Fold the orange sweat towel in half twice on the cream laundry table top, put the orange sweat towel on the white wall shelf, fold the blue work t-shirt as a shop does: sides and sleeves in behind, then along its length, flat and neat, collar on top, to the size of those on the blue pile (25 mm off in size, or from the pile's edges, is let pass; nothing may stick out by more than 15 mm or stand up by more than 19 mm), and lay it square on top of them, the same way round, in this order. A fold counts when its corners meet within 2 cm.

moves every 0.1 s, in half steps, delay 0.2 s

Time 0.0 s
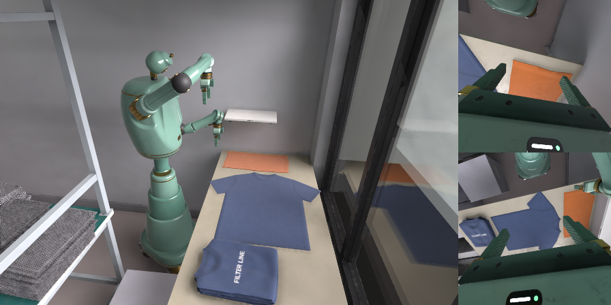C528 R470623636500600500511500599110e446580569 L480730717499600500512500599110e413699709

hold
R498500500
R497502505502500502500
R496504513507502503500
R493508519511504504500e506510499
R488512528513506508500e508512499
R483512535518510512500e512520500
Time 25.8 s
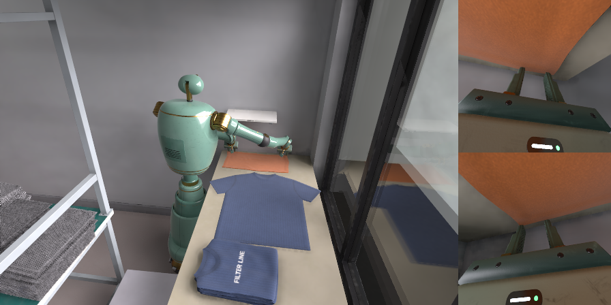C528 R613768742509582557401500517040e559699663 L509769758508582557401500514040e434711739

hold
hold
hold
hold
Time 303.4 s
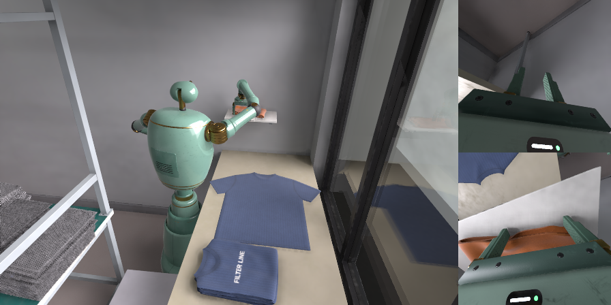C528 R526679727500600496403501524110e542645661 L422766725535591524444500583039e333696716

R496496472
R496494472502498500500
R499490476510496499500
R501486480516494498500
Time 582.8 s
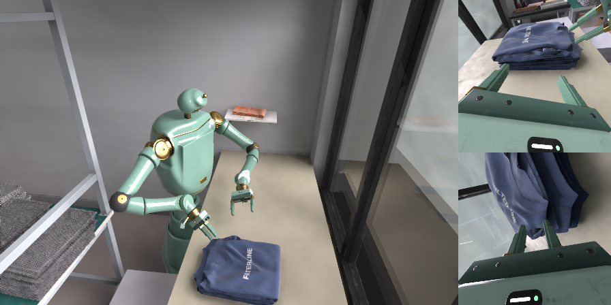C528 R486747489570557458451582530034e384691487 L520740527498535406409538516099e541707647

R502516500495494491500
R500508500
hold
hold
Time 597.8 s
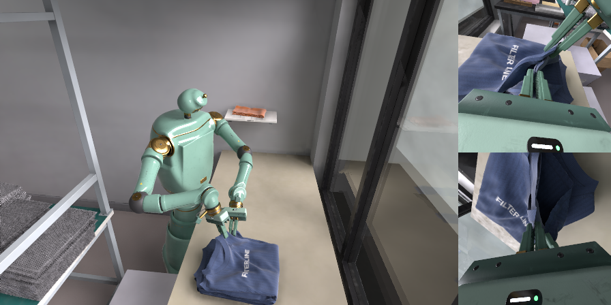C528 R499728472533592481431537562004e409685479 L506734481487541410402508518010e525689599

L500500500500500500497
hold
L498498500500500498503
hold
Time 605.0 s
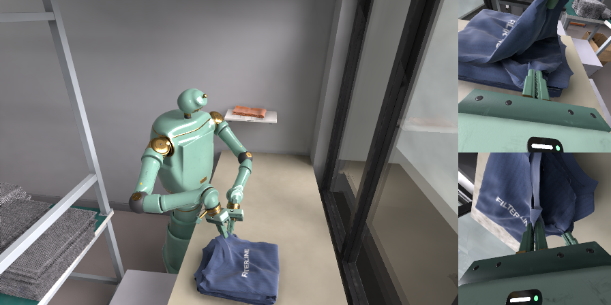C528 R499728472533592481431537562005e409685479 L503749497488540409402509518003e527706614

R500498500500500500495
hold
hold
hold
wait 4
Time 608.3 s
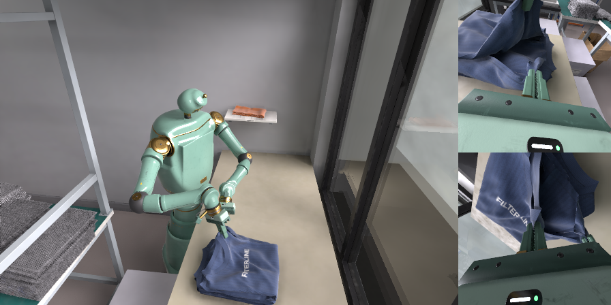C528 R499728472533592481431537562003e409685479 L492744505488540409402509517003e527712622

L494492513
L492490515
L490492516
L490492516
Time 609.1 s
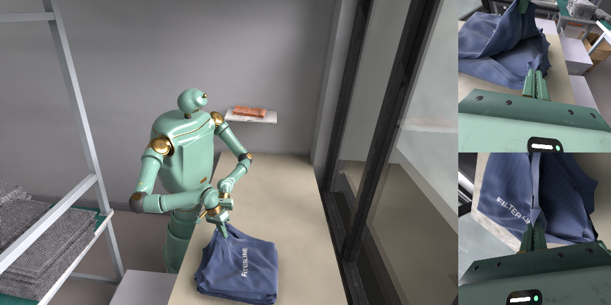C528 R499728472533592481431537562003e409685479 L490741511488540409402509517003e528714626

hold
hold
hold
hold
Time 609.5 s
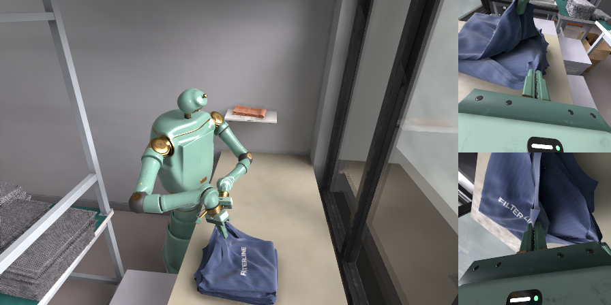C528 R499728472533592481431537562003e409685479 L489741512488540409402509517003e528714626

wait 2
R500496500 L500498498
R502494500 L497498494500502502500
R502492498 L494496489
R502490498 L494494485500504500500
R501488496 L493494483
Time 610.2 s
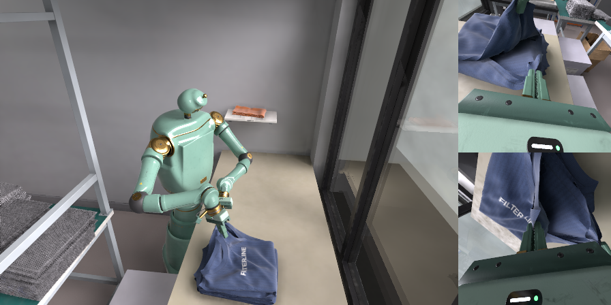C528 R499727472533592481431537562003e409685479 L489741510487540409402508518003e528713625

R501488496 L491494481500504500500
R501488496 L491492481500506500500
R503486495 L491492481
R504486497 L493494481500504500500
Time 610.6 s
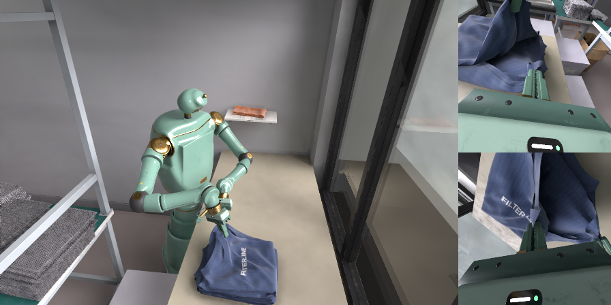C528 R500725471533592481431537562003e410684479 L487740506484540410403509521003e528710620

R502486498 L491494479500504500500
R501486496 L493492479500504500500
R501488496 L491492481500506500500
R501488496 L493494483
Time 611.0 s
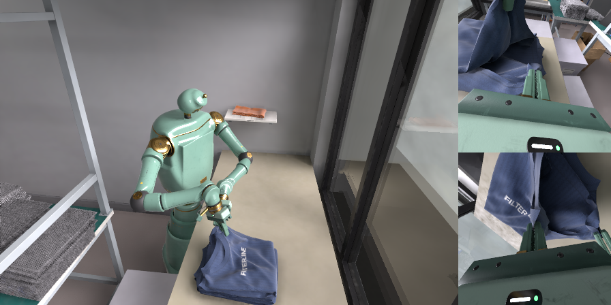C528 R500723470533592481431537562003e411683479 L485738502481540410403509524003e528707615

R502490498 L494494485500504500500
R502492498 L494496489
R502494498 L497496492500502500500
L497498496
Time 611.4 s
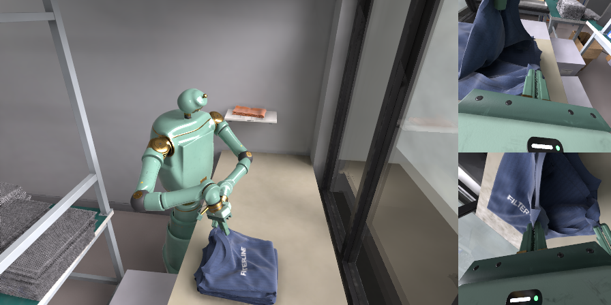C528 R501720469533592481431537562003e411683478 L484737498479540411404509527003e527704611

hold
hold
hold
hold
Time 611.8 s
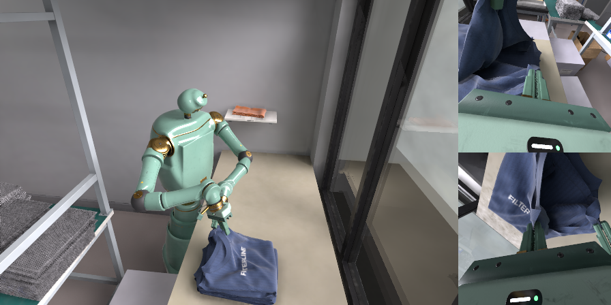C528 R501720469533592481431537562003e412683478 L484737497478541411404509528003e527703611

L498496498
L493492495498500500500
L490490489
L488490486496500501500
L485488482494502501500
L485488480
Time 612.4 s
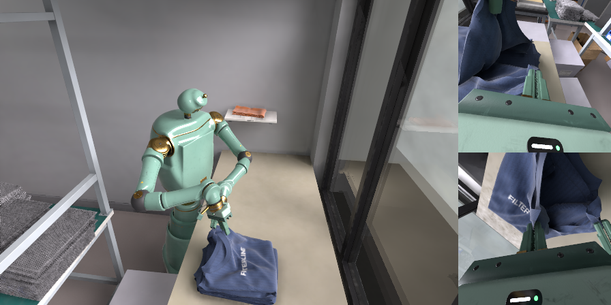C528 R501720469533592481431537562003e412683478 L482735494478538410404509528003e525703609

L487490480496500503500
L487494480494500503500
L487496480
L489496479496500501500
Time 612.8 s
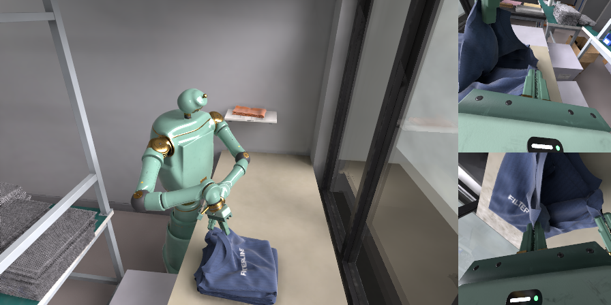C528 R501720469533592481431537562003e412683478 L479734490477536409404509528003e522703606

L491500479
L491504479
L493508479
L495512479
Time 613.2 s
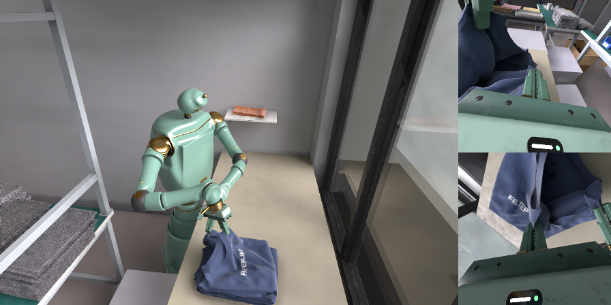C528 R501720469533592481431537562003e412683478 L477734485477534409404509528003e517703602

L493514483
L494514487
L496510488
L499508492
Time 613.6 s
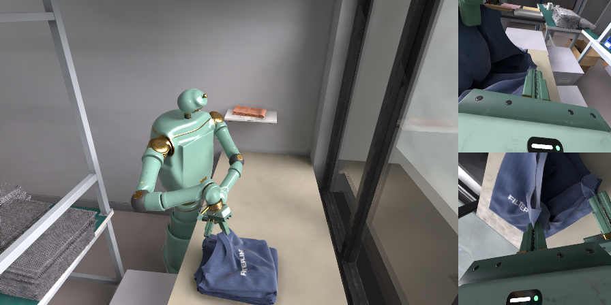C528 R501720469533592481431537562003e412683478 L476737481477534409404509527003e513702598

L499504496
hold
hold
hold
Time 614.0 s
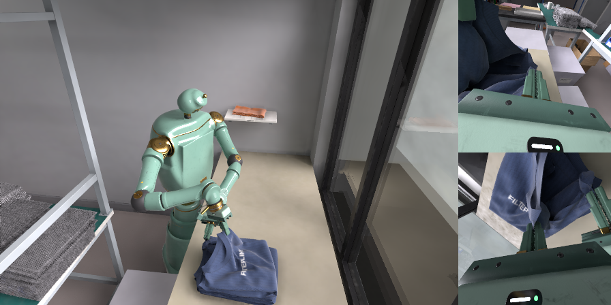C528 R501720469533592481431537562003e412683478 L476738480477534409404509527003e511702597

hold
L500500500
L500504498
L501506496500498500500
L501508496500496500500
L503510493500494500500
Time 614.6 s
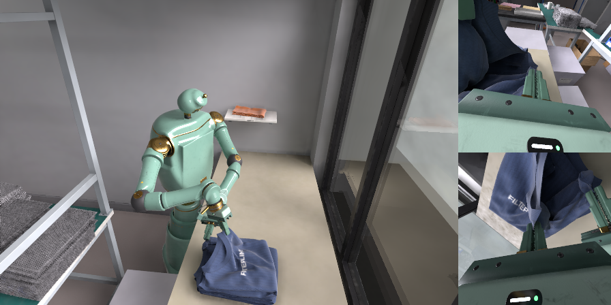C528 R501720469533592481431537562003e412683478 L476739479477534409404509527003e510702596

L503512492500494500500
L503512493500494500500
L503510495
L503508495500496500500
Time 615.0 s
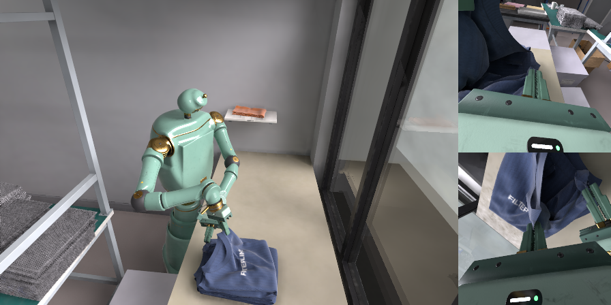C528 R501720469533592481431537562003e412683478 L477742477482534408403509523003e506704596

hold
hold
L500500500
hold
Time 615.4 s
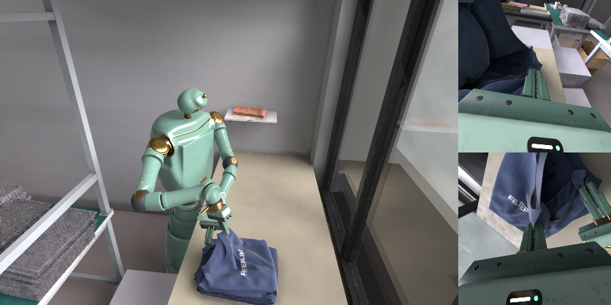C528 R501720469533592481431537562003e412683478 L477743477483534408403509521003e504705596

hold
L498498500500500500525
hold
hold
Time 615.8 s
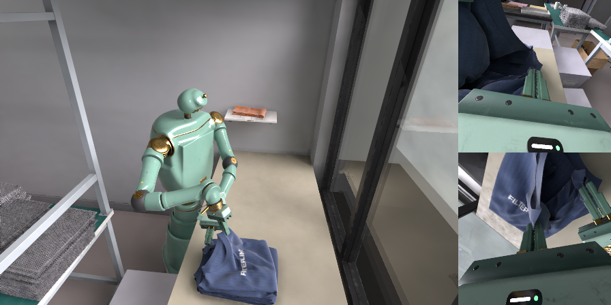C528 R501720469533592481431537562003e412683478 L477743477483534408403509521011e504705595

hold
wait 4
L501494506
L502488512500500500503
L502480516e519512517
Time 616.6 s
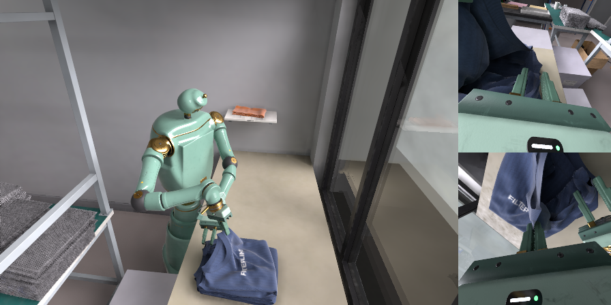C528 R501720469533592481431537562003e412683478 L477743477483534408403509521028e505705596

L503476522500500500505e524512523
L504476528e530510524
L505478532500500500513e532506526
L507482533504498499500e534504523
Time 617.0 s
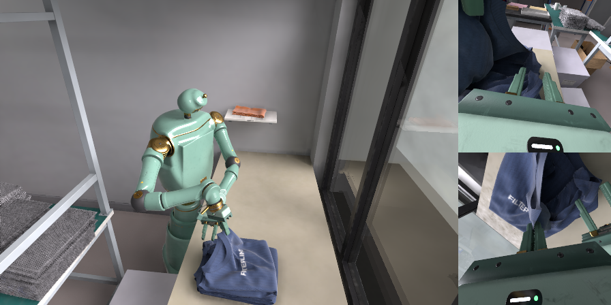C528 R501720469533592481431537562003e412682478 L478738482483534408403509521036e510707600

L507486535508498499513e534502523
L509488537508498499500e532500524
L510488539508496499512
L510492541508496499500
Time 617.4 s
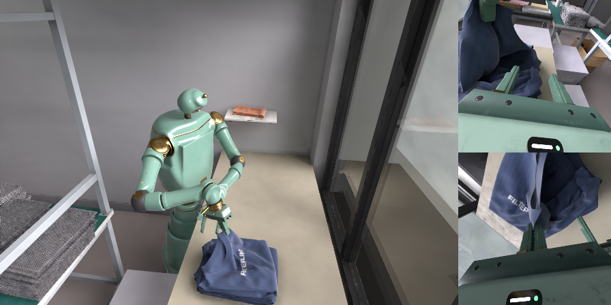C528 R501720469533592481431537562003e412683478 L480735489485538409402509520062e517708606

L510494543508498497510
L510496539508498499500
L509498533508498499504
L506498527506498499500
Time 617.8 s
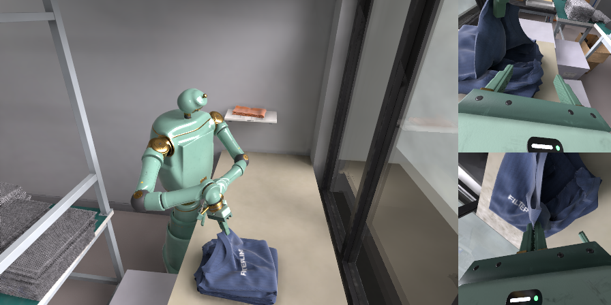C528 R501720469533592481431537562003e412683478 L482733498488544411402509518084e523708612

L505500520
L503500510502500500500
hold
hold
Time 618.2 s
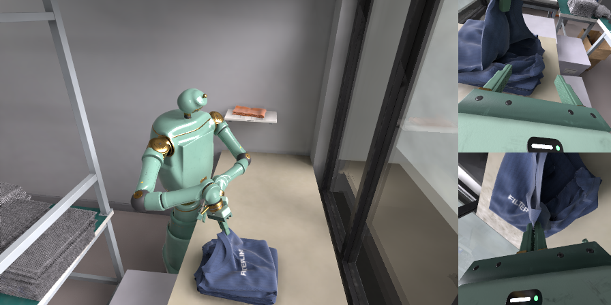C528 R501720469533592481431537562003e412683478 L483733502489546412402509517088e525708614

hold
R500498502
R502498502 L502498502 B500500499
R507498503 L505498503 B500500497
R511498506500498500500 L507500505500498500500 B500500495
R515498508500496500500 L511500504500496500500 B499500493
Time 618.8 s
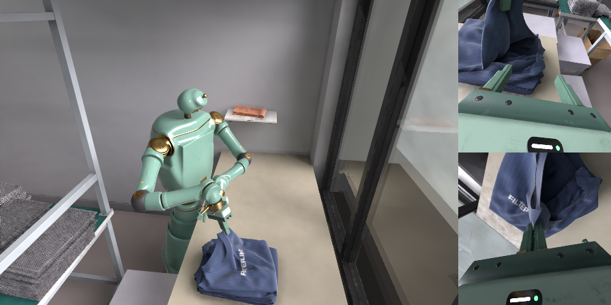C528 R501720469533592481431537562003e412683479 L484733502488547412402509518088e526708614

R518500510500496500500 L515498506500496500500 B499499491
R522498511500496500500 L518498510500496500500 B499499490
R528498512500494498500 L522500509500494500500 B499500488
R533498515500494498500 L526500510500494500500 B499500486
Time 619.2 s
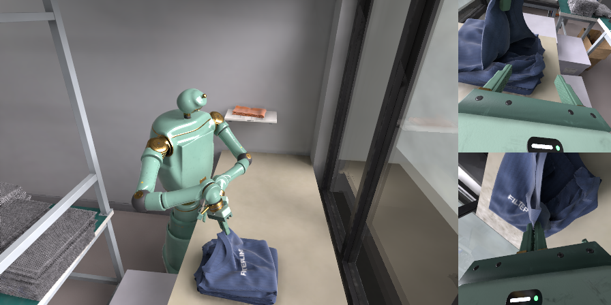C528 R501720469533593482431537562003e412683479 L483733502488547412402509518088e527708613

R535498517500494500500 L526498514500494500500 B499499484
R535498517500494500500 L528498514500494500500 B498499483
R539500519500492500500 L530500514500492500500 B498499481
R544498522498492500500 L533500515500492500500 B499499480
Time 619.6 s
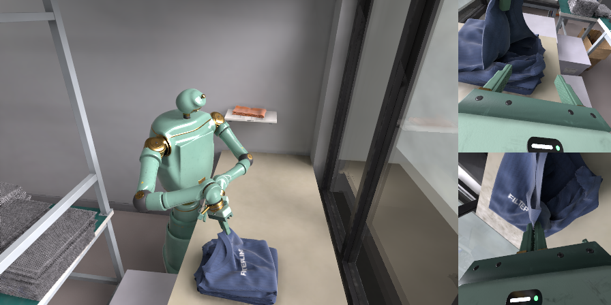C528 R501720469533593482431537562003e412685481 L484733503488547412402509517088e529709613

R546498522498492498500 L535500515500492500500e507512523 B499499479
R548498523500492498500 L537500517500490500500e508512525 B498499478
R548498525500490500500 L537498519500490498500e512506525 B498500477
R548498525500490500500 L539498519500490500500 B498500477
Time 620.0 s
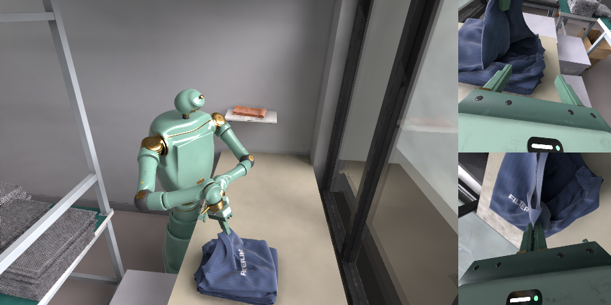C528 R502720469533592481431538562003e413686484 L484734502489547412402508517088e530711612

R552500525500490498500 L541500518500490500500 B498499477
R552500525500492498500 L541500516500490500500 B498499476
R550498525500490500500 L539498517500490500500 B498499475
R552496525500490500500 L541498518500490500500 B498499476
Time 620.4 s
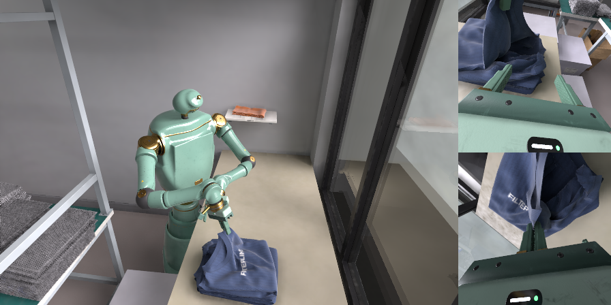C528 R502720470533592481431538562003e413686488 L484733503489547412402509517088e532711610

R552496525500490500500 L541498518500490500500 B498499477
R550500525500492498500 L539500519500490500500 B498499477
R548500523500492498500 L537500519500492500500 B498499477
R546498522500492500500 L537500517500492500500 B498499477
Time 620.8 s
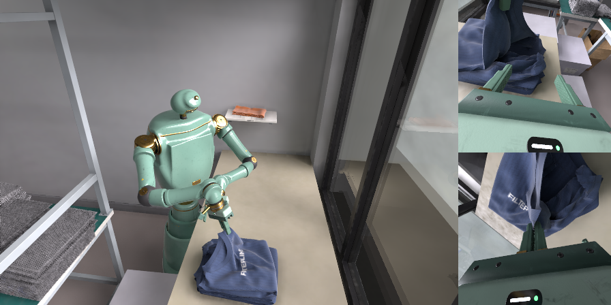C528 R502720470533592482431537562003e414686492 L484733503489547412402508517088e535711608

R546496522498490500500 L535498515498492500500 B498499478
R544498522498492498500 L535500515500492498500 B498499480
R539498521500492498500 L532498513500492500500 B499499481
R537498517500494500500 L528498514500492500500e505508521 B499499482
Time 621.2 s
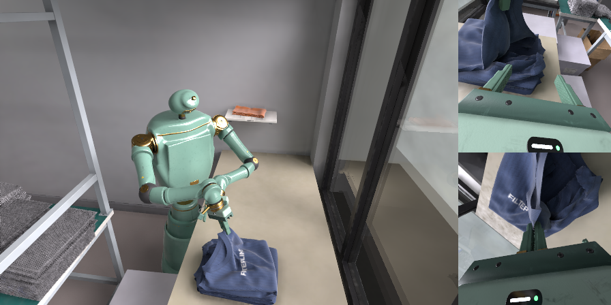C528 R502720470533592481431538562003e415685496 L484733503489547412402509517088e537711607

R535498515500494500500 L526500512500492500500 B499500484
R531498518500494500500 L524500511500494500500 B499500486
R529498516500494500500 L522500511500496500500 B499499487
R524500511 L518500510500496500500 B499499489
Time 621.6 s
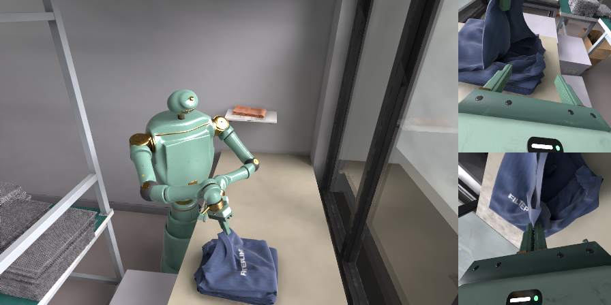C528 R502720470533592482431537562003e415684499 L484733503489547412402509517088e538712606

R517500508500496498500 L513498506500496500500 B499500491
R515498508 L513498506 B499500492
R513498508500498500500 L511500504500498500500 B499500494
R507498505 B500500497
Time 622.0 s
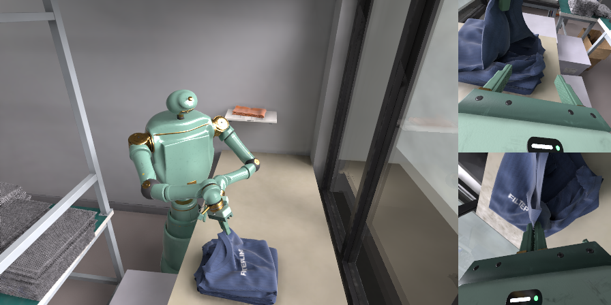C528 R502720470534592482431538562003e415683501 L484733503488547412402508518088e539712605

L502498502
hold
hold
hold
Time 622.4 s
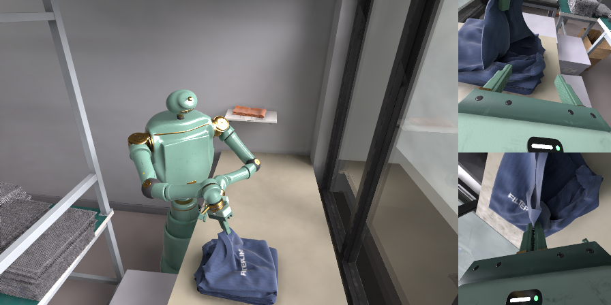C528 R502720470533592481431537562003e416683502 L484733503488547412402508517088e539712605

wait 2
R500498500 L500500500501498504500
R502496500 L500500500503494508496
R504494497500500498500 L502500500504492514500
R503492495 L502500500505490518496
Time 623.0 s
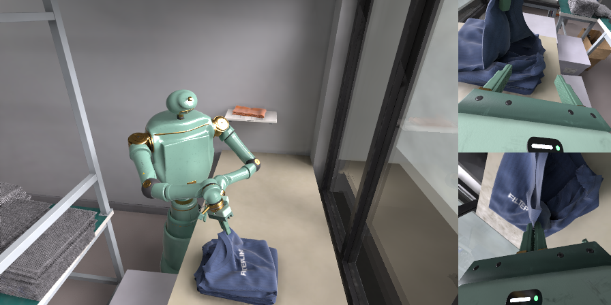C528 R502720470533592481431537562003e416683502 L484733503489547413402506516087e538712605

R503492495498500498500 L502500498507486521500
R505490495497500496500 L502500498509484523496
R505490495 L504500497510484525500
R505490495 L503500495508484525496
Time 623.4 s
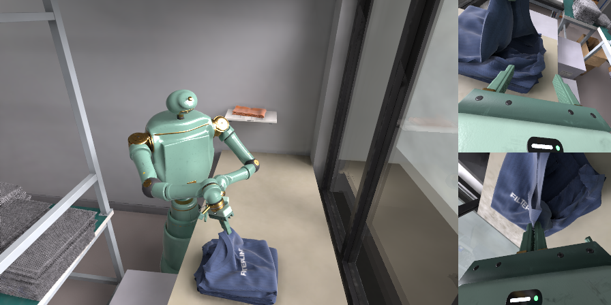C528 R503718469535592481431539561003e417682502 L485734502490550414401492507076e536714605

R505490495498500498500 L503502495508484525500
R505490493497502496500 L503500495508484525496
R503492493 L503500495508484525500
R503492495499500496500 L501502496508486525496
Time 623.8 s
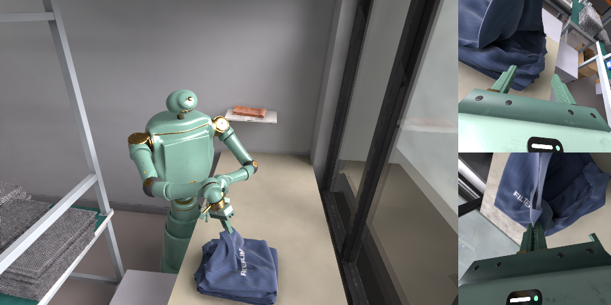C528 R504717467536591480432541561003e418681502 L486734501490553416404473494068e534716605

R505490495497500496500 L503500493508484525500
R505492495 L503500493510484525496
R505492495498500498500 L503500493509484523500
R505492495497500496500 L505500493507484523497
